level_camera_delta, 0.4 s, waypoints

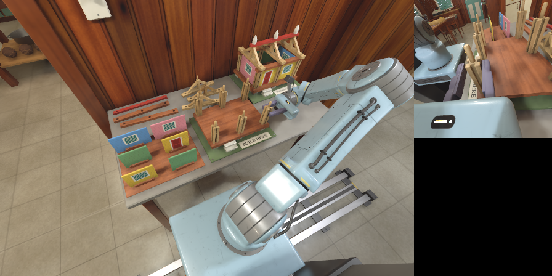R 226 500 498, -91 0 -42, -42 1 91, 30. Base. Camera 611, 0 81 58, 100 0 0

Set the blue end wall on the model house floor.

R520466512500500500500 B500500500
